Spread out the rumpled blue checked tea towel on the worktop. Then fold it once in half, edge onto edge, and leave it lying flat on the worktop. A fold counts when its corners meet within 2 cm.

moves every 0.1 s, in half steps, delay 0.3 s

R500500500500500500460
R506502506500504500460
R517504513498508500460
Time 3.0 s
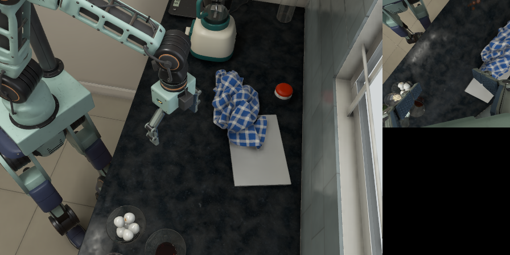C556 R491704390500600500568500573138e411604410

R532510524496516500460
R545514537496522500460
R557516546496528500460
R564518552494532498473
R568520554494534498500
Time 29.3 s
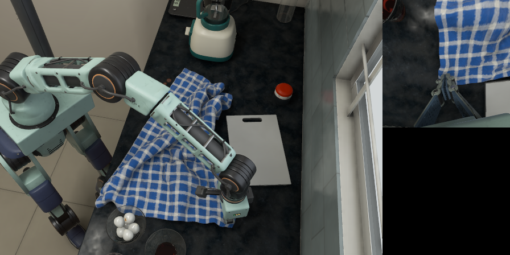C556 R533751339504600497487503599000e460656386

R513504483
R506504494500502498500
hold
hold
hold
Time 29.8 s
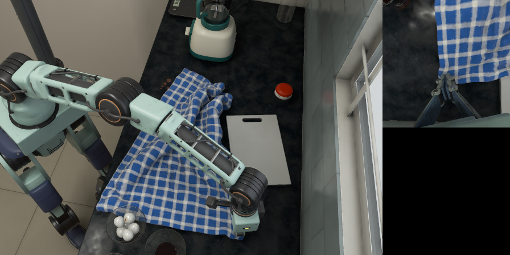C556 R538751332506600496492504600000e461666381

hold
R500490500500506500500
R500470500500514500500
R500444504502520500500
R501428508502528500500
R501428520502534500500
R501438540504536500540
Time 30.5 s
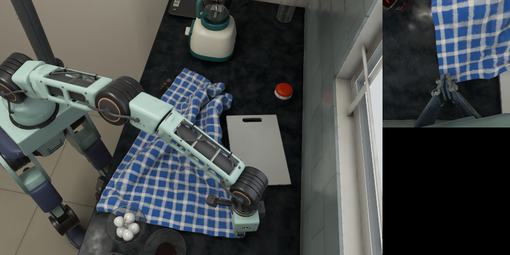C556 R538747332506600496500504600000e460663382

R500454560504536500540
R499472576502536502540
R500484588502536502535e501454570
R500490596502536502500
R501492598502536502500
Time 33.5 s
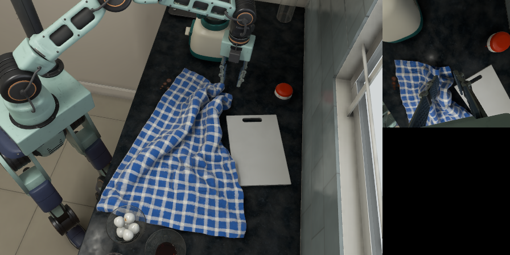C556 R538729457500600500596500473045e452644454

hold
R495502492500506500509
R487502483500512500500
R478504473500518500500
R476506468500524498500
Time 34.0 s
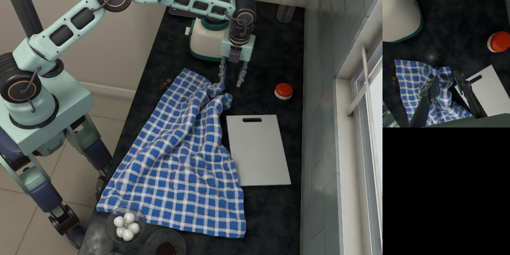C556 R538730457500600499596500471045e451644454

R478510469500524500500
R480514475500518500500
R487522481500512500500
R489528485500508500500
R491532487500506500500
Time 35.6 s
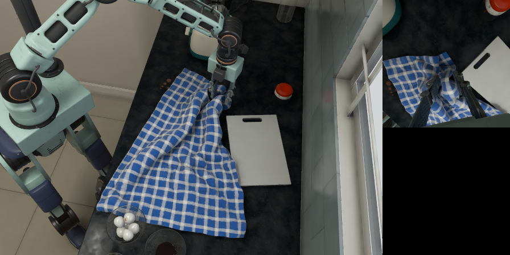C556 R530739446501600500586500449028e447638455

hold
R502498500
R506486502
R510472503500496498500
R516456507500492494500
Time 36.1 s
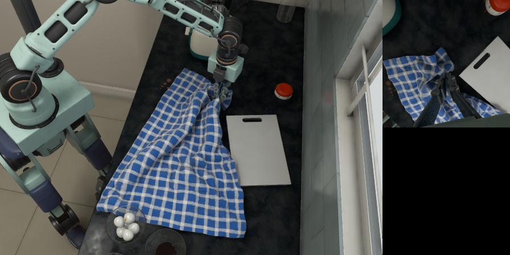C556 R530739446501600500586500449002e447638455

R525442510497490492500e490490503
R539432515497488490500e498498502
R551430519497486488500
R555440518497486490500
R551452517497490492500
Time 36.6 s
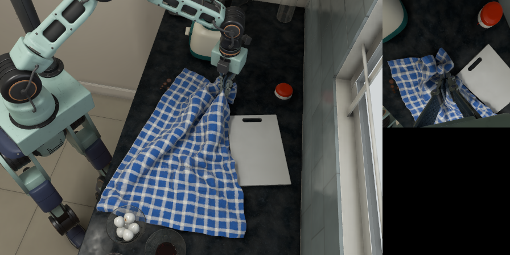C556 R534728448505600499589495455002e446636454

R541466515498492494500
R529478510500494494500
R514490505
hold
hold
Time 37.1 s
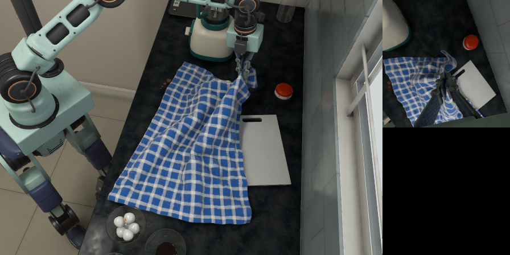C556 R547714452513599497593487464002e451641452

hold
hold
hold
hold
hold
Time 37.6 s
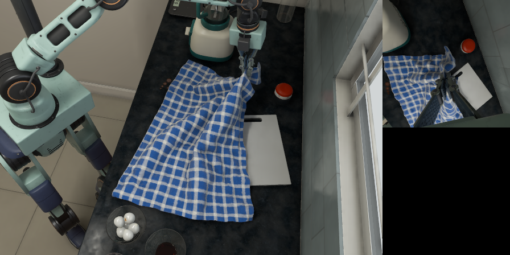C556 R548713453514599498593486465002e451641452

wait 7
R504512502
R508528505498500498500
R515548509498500496500
R517562511500498494500
R509568509499500492500
R497566508497500492500
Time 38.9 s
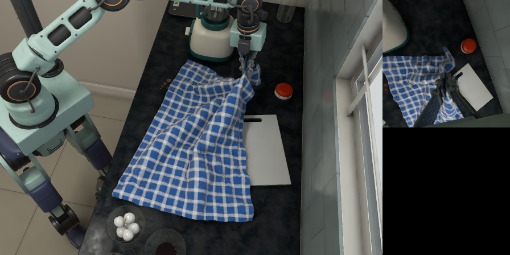C556 R550717453515599497592485465002e452644453

R485562511498500494500
R476558508500500494500
R470554506500500494500
R466548504
R472536504498500496500e481494521
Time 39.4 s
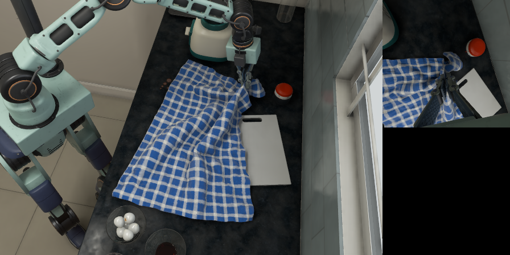C556 R550735456520598496592480465002e449644458

R480528501498500498538e485498517
R488514501e495500508
R498506500500500500500e498500502
Re500502502
R500500500
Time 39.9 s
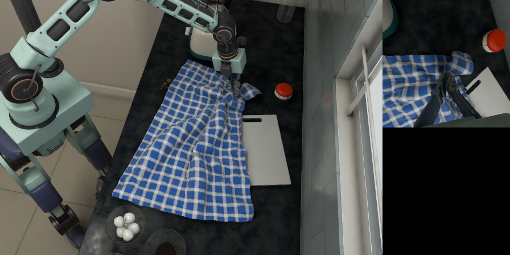C556 R542746457524597495591476466002e445642463

hold
hold
hold
hold
hold
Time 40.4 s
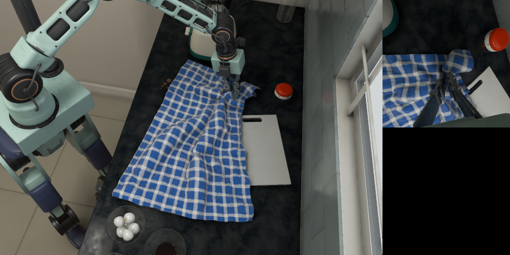C556 R542746457524597495591476466018e445643463

R500498500
R498486500500494500500
R494472498502488500500
R490450499502480500500
R488434499502474500500
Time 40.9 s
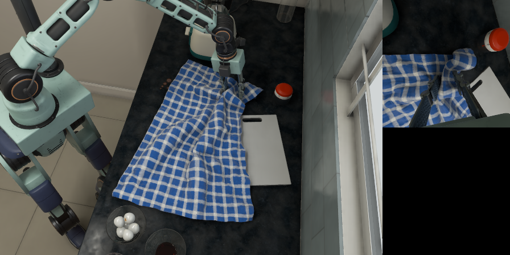C556 R542746457524597495591476466040e445642463

R478432503502468500500
R469438512502466498460
R460454525502466498500
R448470536502464498500
R439486542502464498500
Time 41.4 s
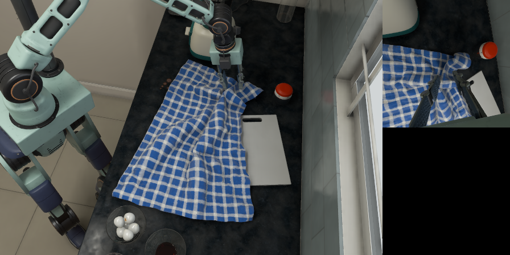C556 R538731458525597503596476488040e438628456

R431496549504464496500
R431504553502466496500
R431508553502466496500
R433514553502466494500
R437520552503466492500
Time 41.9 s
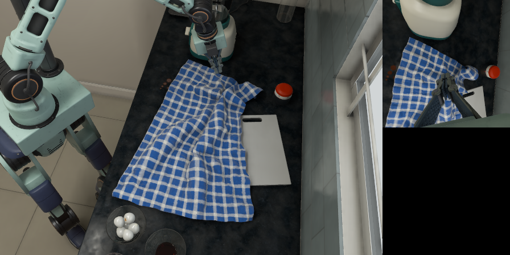C556 R522725469526596514594471520000e425617451

R444530556503464492500e484490495
R449536554501466492500e496498498
R459538549501470492500e506502496
R467538540501472492500
R474534532502478494500
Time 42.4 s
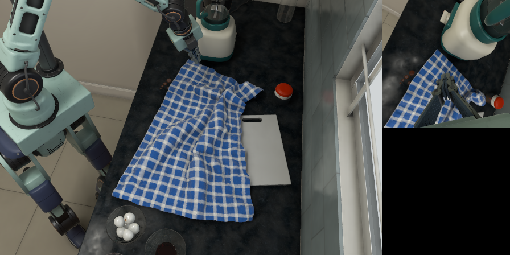C556 R505731484527593524579464549000e419612448

R484524523502486498500
R493512511
R498504504500498500500
R500500500
hold
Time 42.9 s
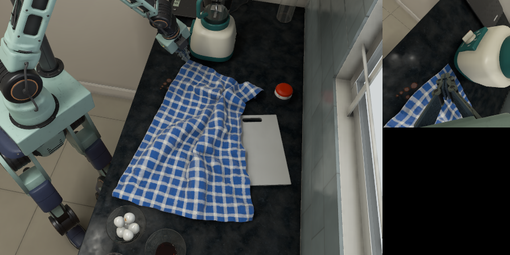C556 R498740493526591531566460563000e422613447

hold
hold
R504510502500498498500
R506524502502496496500
R508534501502496494500
R510536503502496494500
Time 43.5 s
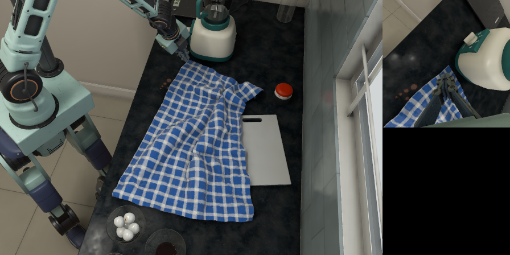C556 R498740493527591531565459564000e423614447

R508530505500496496500
R506522504500498498500
R504516504
R502514504
R487510509500498500500
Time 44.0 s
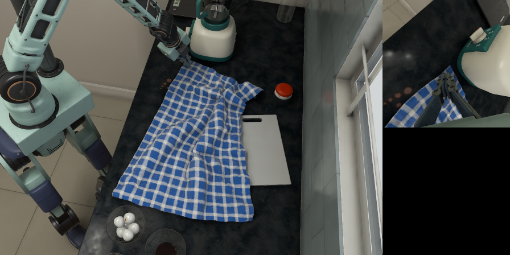C556 R500749494529590532561456566000e431618445

R467502512500494500500
R445502516500492500500
R433502519500490500500
R425502519500488500500
R425502517500488500500
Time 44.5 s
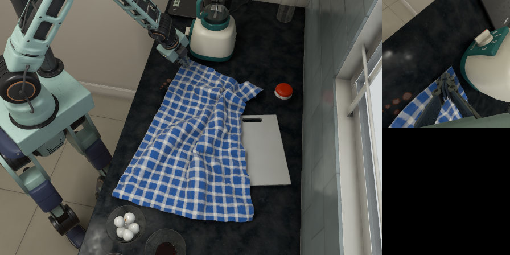C556 R496751496529590533559456568000e431617444

R425502515500488502500
R429502515500488502500
R441502512500492500500
R456502509500494500500
R476502504500496502500
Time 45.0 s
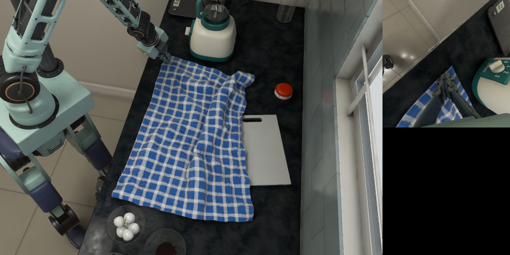C556 R476751501526590536551456573000e427614440

hold
hold
hold
hold
hold
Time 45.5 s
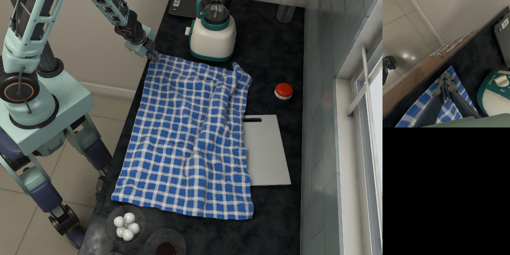C556 R468751503524590537549456575000e426613439

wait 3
R500502502
hold
hold
R500484498498500502500e484492497
R499464492496500504500e467480490
R502438476492504507500e450468471
R505424454488506507500e443462454
R507442427489504509500
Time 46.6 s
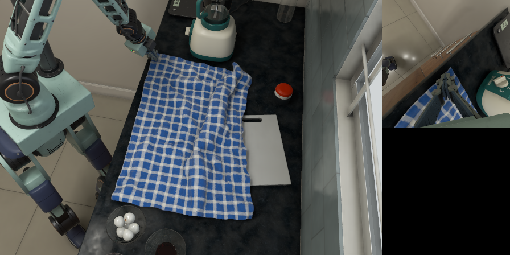C556 R468748503522590537549457576000e423611439

R510468407487504511500
R509486395489504509500
R507492393489504509500
R507496391489504509500
R509496391489504509500
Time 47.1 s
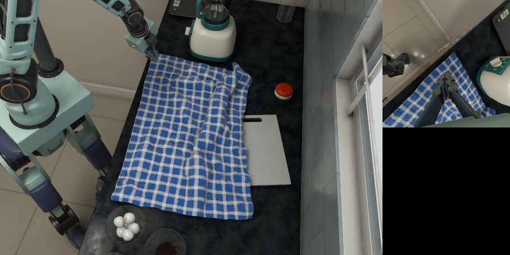C556 R470735482517595526555469577000e412604426

R509496393487504509500
R509494391487504509500
R509496393487504509500
R507496391487504509500
R505496393486504507500
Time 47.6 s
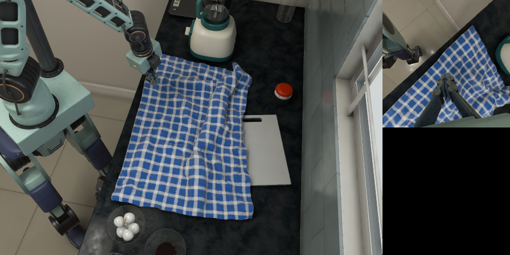C556 R471734452509598516560482578000e407602419

R501498394486504507500
R495500394487504509500
R491502392489506509500
R485504393492508505500
R477504393494512502500
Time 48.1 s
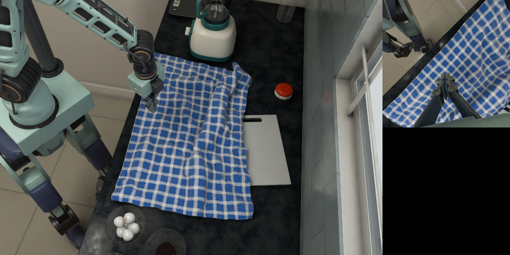C556 R472733422502600504564496577000e407602414

R471506396496514500500
R467508398498514500500
R461510398498514500500
R457512399498514500500
R455512401498514500500
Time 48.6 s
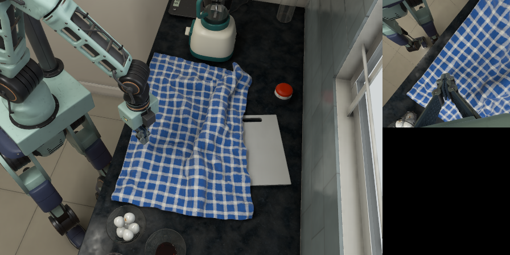C556 R465734393500600501572500569000e405602409

R455512403498514500500
R460514410498514500500
R465520424498512500500
R477534451
R490546477
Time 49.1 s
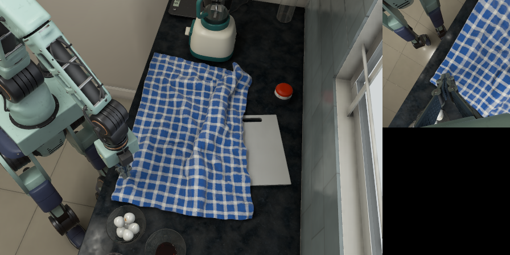C556 R452738366500600501581500559000e405603401

R497546492
R498540500
R500530502500502500500
R500522500
R495512486
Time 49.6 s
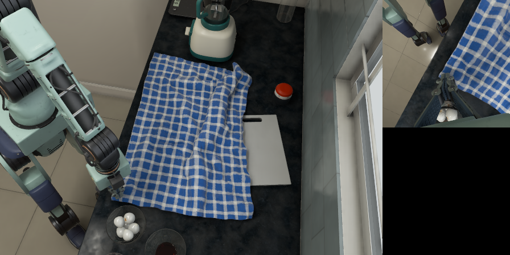C556 R449749359500600500582500557000e411607393

R488504475
R486504469
R486504471
R491504483
hold
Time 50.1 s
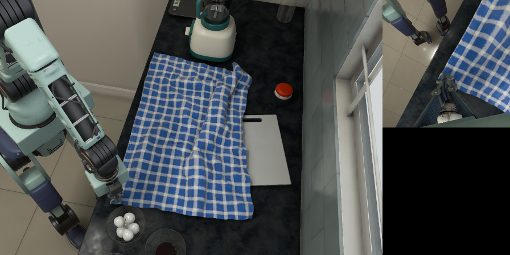C556 R447751355500600501583500556000e412609389

hold
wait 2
R500488500
R502470502498504500500
R504442504498508498500
R511424507498510498500
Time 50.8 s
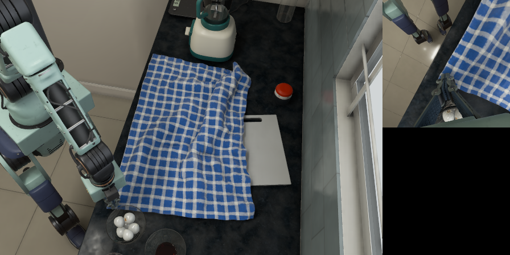C556 R446751353500600501583500556000e411608389

R537426512500514496500
R565438514500516496500
R587462514500514496500
R601484515500514496500
R607496513500514496500
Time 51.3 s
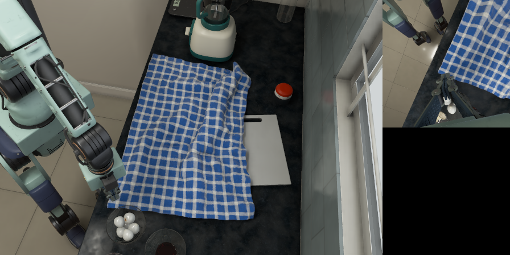C556 R452734355502600499588498548000e404603399

R603500509498514496500
R605500505498514494500
R604504499500512494500
R604508491500512494500
R603510485500514494500
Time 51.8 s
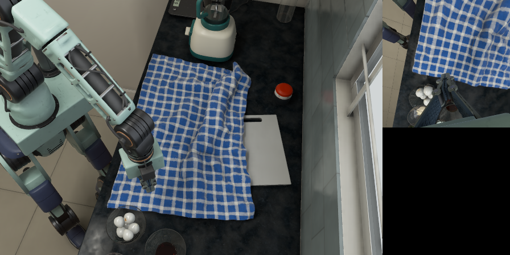C556 R480730358505600497593497535000e418609397

R601510483500514494500
R601512481498514494500
R601514479498512494500
R601514479499512492500
R601514477499514492500
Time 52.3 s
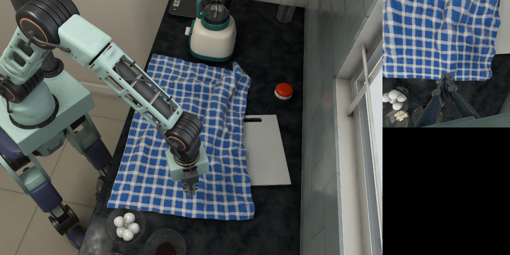C556 R508732354508600496597493523000e436622393

R597516479500514494500
R579522483500510494500
R561530484498506494500
R537540487498504496500
R520548493
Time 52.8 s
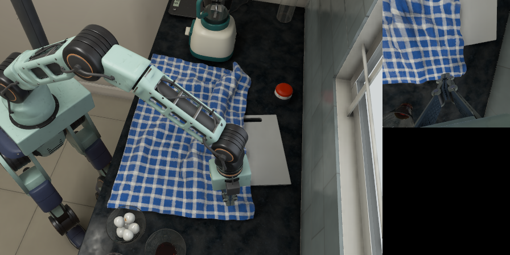C556 R535737349512599494599489511000e453642389

R510544495
R504532496
R504524498
R502522498
R505512490
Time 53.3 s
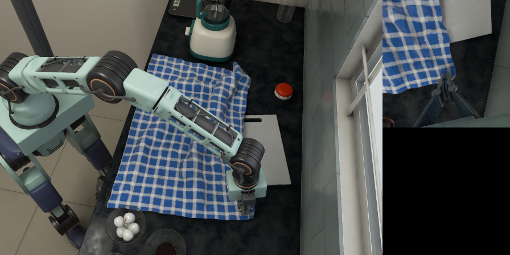C556 R543748347513599493599488508000e458652387

R511504477
R514504467
R516504463
R516504465
R514504473
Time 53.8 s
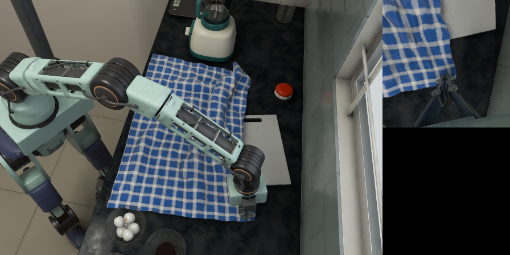C556 R545751343513599493599487508000e460658384

R507504484
R502504494
hold
hold
hold
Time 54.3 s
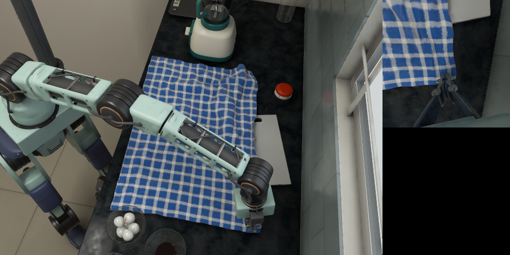C556 R548751336513599493599487508000e461667381

R498490500500494500500
R498472502500488500500
R496446506500480498500
R495432512500474498500
R494432524500468500500
R495444542500466500500
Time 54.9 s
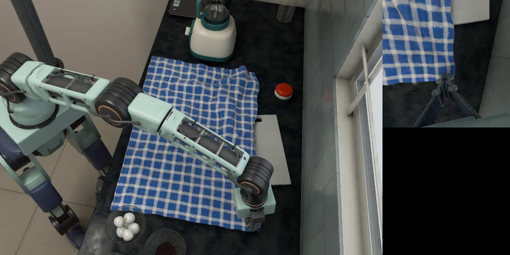C556 R547745337515599494598487517000e460662381

R496462562500466498500
R497478580500464496500
R498490590500464498500
R498496594500466498500
R498498596498466496500
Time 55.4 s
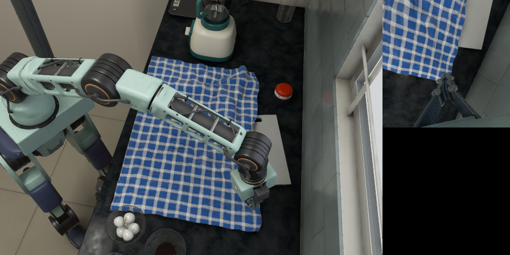C556 R546732351518598499587485547000e454646385

R499496598498464496500
R498496596498464496500
R500498596500466496500
R498498596500466494500
R498496596498466494500
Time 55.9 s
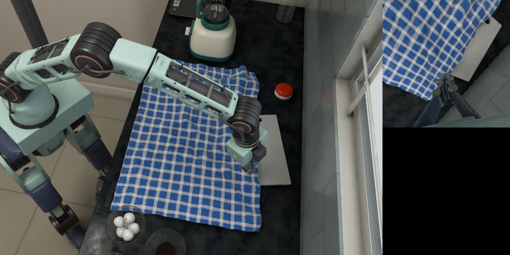C556 R546731377521598503565484574000e450635395

R500496596498466494500
R502498596498466494500
R502502594498466494500
R502502594498466494500
R504502596497466492500
